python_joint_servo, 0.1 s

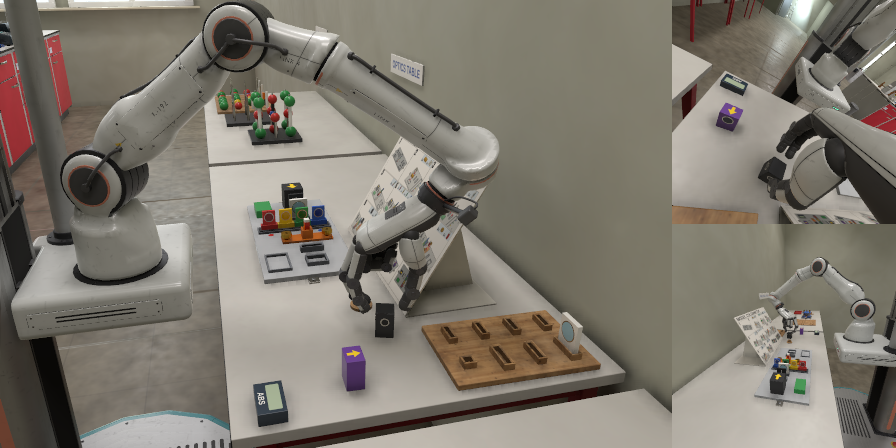R joints 20 42 81 -40 115 140, 523 -198 69, 0 -1 -100, -95 31 0, 49, tips 21 31 177, 34 102 178, 9 102 178, -14 57 94, -30 56 84. Torso joints 471. Base. Camera 245 -1022 592, 21 89 -40, 97 -23 -1
arm.servo_j([0.350, 0.730, 1.408, -0.697, 2.015, 2.443])
arm.gripper.move(0.049)
arm.move_thumb(0.021, 0.031, 0.177)
arm.move_index(0.034, 0.102, 0.178)
arm.move_middle(0.009, 0.102, 0.178)
arm.move_ring(-0.014, 0.057, 0.094)
arm.move_little(-0.030, 0.056, 0.084)
torso.move(0.471)
base.move(0.000, 0.000, 0.000)

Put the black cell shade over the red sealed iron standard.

arm.servo_j([0.351, 0.744, 1.414, -0.680, 1.984, 2.458])
arm.gripper.move(0.045)
arm.move_thumb(0.021, 0.035, 0.177)
arm.move_index(0.034, 0.100, 0.178)
arm.move_middle(0.009, 0.100, 0.178)
